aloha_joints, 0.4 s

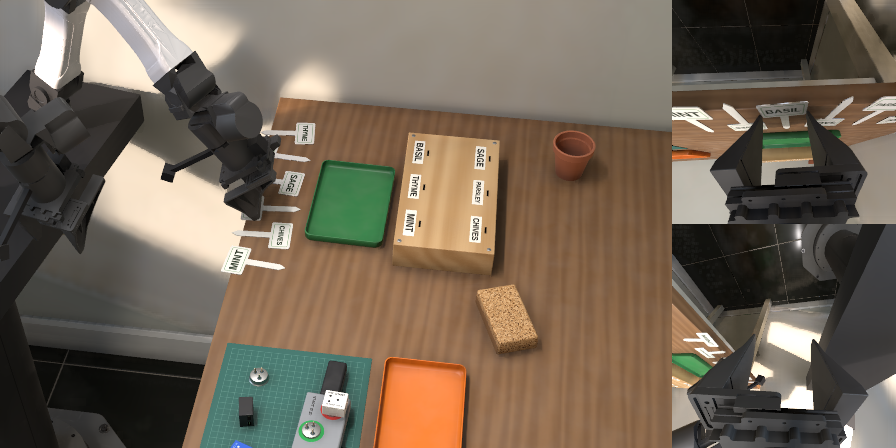R joints 52 4 106 52 83 -32, 264 -42 102, 9 32 -94, -99 9 -6, 75. L joints 15 20 111 17 107 26, 479 219 14, 56 15 -82, -27 96 0, 59. Camera 1033 -1029 1299, -22 68 -70, 95 32 0
[0.265, 0.348, 1.945, 0.301, 1.869, 0.452, 0.79, 0.908, 0.070, 1.844, 0.915, 1.446, -0.560, 1.00]

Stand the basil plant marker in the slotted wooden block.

[0.195, 0.346, 1.809, 0.479, 1.908, 0.547, 0.77, 0.908, 0.070, 1.844, 0.915, 1.446, -0.560, 1.00]
